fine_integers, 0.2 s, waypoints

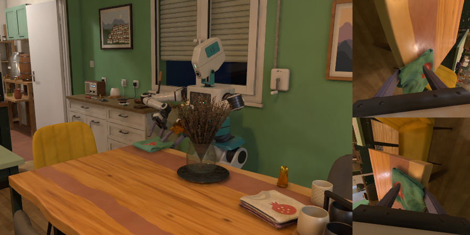R 509 -66 791, 68 31 -66, -69 0 -72, 75. L 499 68 783, 66 -31 -69, 72 -1 69, 79. Base. Camera 1728 1544 1342, -65 -73 -20, -75 66 0
50862,-6556,79110,-17555,15347,-4363,7525,49947,6766,78324,17802,15536,4071,7916,0,0,0

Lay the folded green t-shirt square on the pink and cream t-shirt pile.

50897,-6547,79107,-17545,15331,-4378,7499,50895,6909,79176,17560,15239,4376,7534,-24,6,3
